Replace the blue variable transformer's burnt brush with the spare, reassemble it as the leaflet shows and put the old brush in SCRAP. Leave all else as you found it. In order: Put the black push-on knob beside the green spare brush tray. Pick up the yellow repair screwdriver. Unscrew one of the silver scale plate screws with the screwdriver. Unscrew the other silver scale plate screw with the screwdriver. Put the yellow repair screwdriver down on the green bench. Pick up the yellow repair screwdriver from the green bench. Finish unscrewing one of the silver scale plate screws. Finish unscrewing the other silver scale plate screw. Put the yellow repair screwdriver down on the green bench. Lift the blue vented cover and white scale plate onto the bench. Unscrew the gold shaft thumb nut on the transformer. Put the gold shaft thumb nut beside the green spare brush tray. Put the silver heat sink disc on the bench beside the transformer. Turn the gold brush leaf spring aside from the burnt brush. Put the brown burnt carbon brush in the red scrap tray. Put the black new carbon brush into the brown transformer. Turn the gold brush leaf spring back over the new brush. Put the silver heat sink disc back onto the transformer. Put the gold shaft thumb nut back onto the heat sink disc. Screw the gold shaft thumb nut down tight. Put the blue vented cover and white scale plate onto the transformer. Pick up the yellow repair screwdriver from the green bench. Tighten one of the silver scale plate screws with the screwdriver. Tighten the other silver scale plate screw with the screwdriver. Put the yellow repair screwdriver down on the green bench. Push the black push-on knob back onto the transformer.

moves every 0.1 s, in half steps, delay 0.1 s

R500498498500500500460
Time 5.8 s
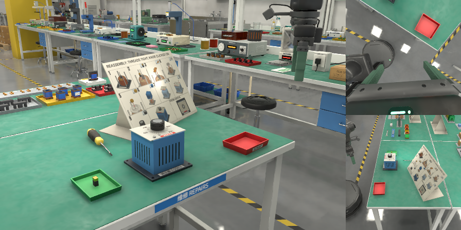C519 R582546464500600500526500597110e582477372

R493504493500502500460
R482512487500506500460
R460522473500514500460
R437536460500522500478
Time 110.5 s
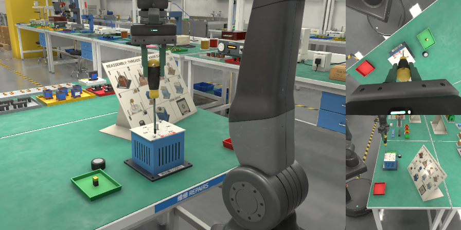C519 R488545461500600501400500493031e540472385

R500500498500614500500
R500498498500614500500
R500498498500614500500
R502498498500614500500
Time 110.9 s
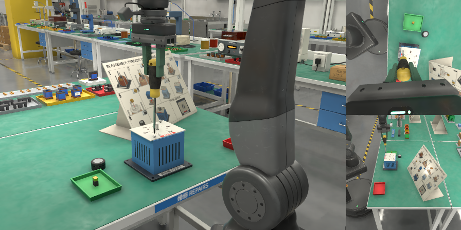C519 R488545461500600501429500571031e540472385

R500500498500614500500
R500500498500616502500
R500500498500616502500
R500498498500614500500
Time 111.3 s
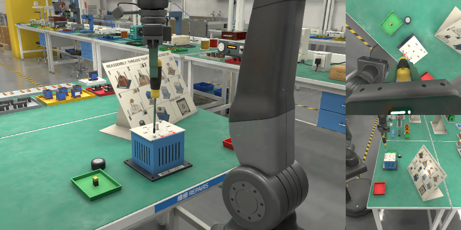C519 R488545461500600501507499600031e540472385

R498498498498614500500
R498498498500614502500
R500500498500614500500
R500500498500614500500
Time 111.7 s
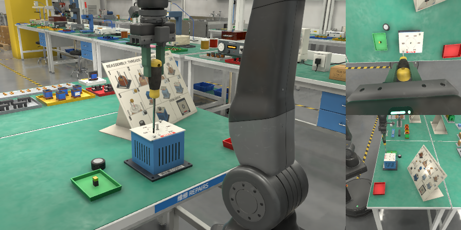C519 R488545461500600500580500560031e540472385

R498498500500616500500
R498498500500616502500
R498498500500614502500
R500500498500614500500
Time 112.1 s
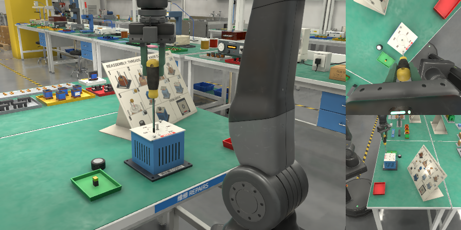C519 R488545461500600500598500478031e540472385

R500504498500614500500
R500508500500608500500
R500512500500574500500
R500514500500538500500
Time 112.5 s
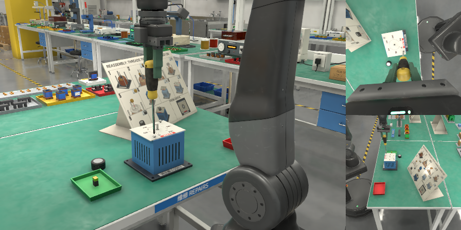C519 R488546461500600500549500413031e540472385

R500510498500530500500
R500512500500544500500
R500512500500574500500
R500512500500596500500
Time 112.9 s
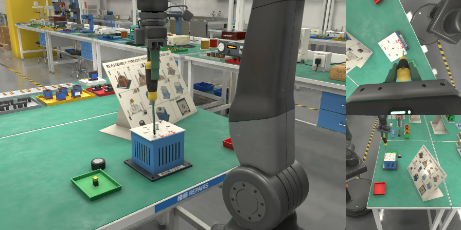C519 R488547461500600500520500402031e539472385

R498512500500584500500
R498510500500554500500
R498510500500510500500
R498510500500468502500
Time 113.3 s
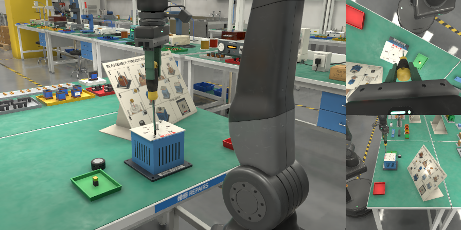C519 R488547461500600500464500407031e539472386

R498510500500426502500
R498510498500396500500
R498510498500384500500
R500510498500382500500
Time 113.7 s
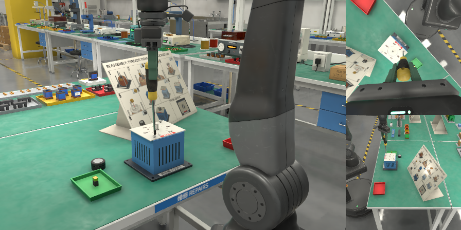C519 R488547461500600500509500400031e539472386

R500510498500380500500
R500510498500380500500
R500510498500380498500
R500510498500380498500
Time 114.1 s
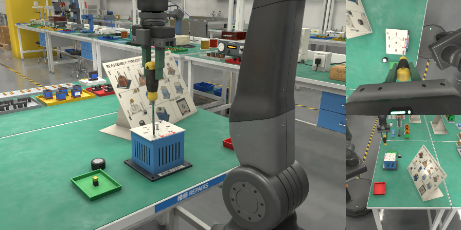C519 R488547460499600500582501443031e540472385

R502510500500380498500
R502510500500380498500
R502510500500382498500
R502510500502382498500
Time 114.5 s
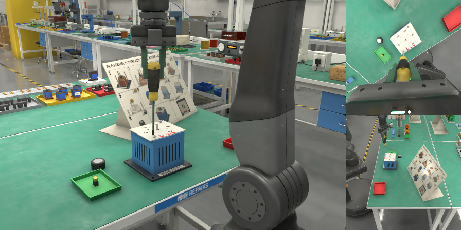C519 R488547460499600500596501527031e540472385

R502510500502380498500
R502510502502380498500
R502510502502380498500
R500510502502380498500
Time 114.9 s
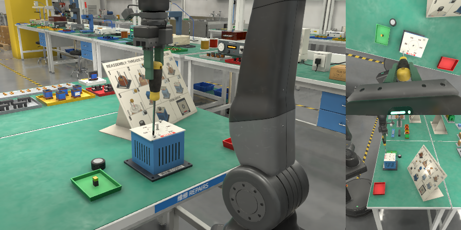C519 R488547460499600499542501591031e540472385

R500510502504380499500
R500510502504380499500
R500510502504380501500
R499510504502380500500
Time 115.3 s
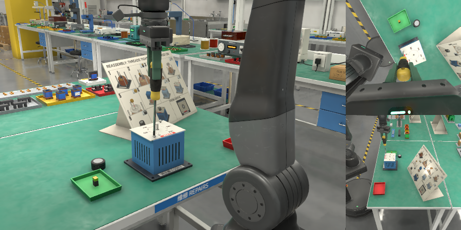C519 R489547460500600499457501590031e539472385

R497510504502380500500
R498510502504380501500
R498510502504380501500
R498510502502386500500
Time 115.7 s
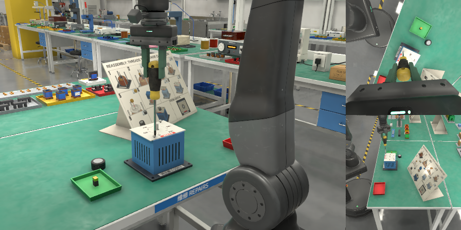C519 R489547461500600499403500525031e539472386

R496510501502410500500
R498512500502438500500
R498512500502466502500
hold
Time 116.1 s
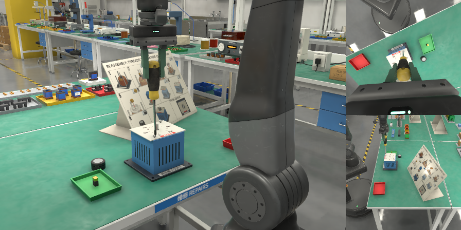C519 R488547461501600500408500460031e539472386

hold
R498502500502504500500
R498494500502518500500
R500490500502554502500
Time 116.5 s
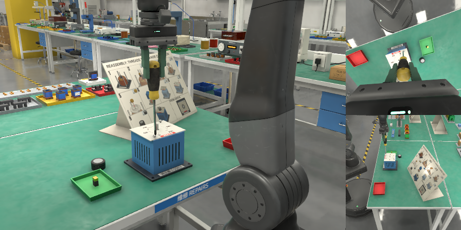C519 R488547461500600500410500457031e539473386

R500488500500592502500
R500492498500610500500
R500498498498614500500
R502500498500614500500
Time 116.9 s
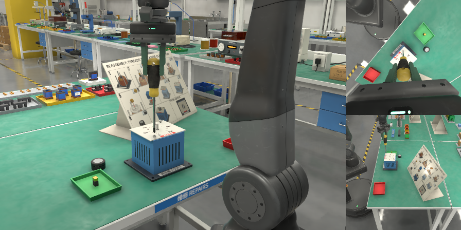C519 R488545461500600501401500515031e540473385

R502500498500614500500
R501498496500614500500
R500498498500616500500
R500498498500616500500
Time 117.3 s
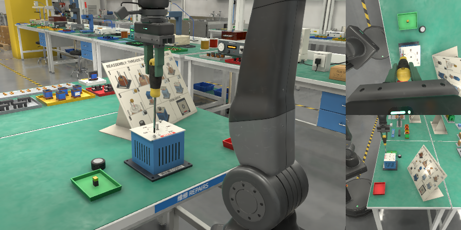C519 R489545461500600500446500584031e540472385

R498500498500614500500
R498500498500614500500
R500500498500614502500
R500498498500614502500
